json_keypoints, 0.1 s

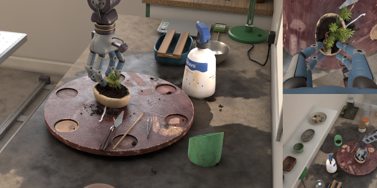R 785 -94 107, 0 -1 -100, -51 -86 1, 34, tips 18 -25 147, 18 25 147, -18 25 147, -18 -25 147. Camera 1167 -1310 786, -19 84 -50, 97 23 2
{"arm": {"points": [784.6, -93.5, 226.8, 798.3, -71.2, 106.6, 771.0, -117.7, 107.0], "thumb": [18.2, -25.2, 147.0], "index": [18.4, 24.7, 146.9], "middle": [-18.4, 24.6, 146.8], "ring": [-18.4, -25.1, 146.9]}}

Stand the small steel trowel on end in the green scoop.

{"arm": {"points": [776.6, -87.9, 253.3, 792.0, -62.6, 133.0, 761.2, -115.1, 133.5], "thumb": [18.4, -27.8, 147.0], "index": [18.4, 28.0, 146.7], "middle": [-18.4, 27.6, 146.6], "ring": [-18.4, -28.2, 146.8]}}
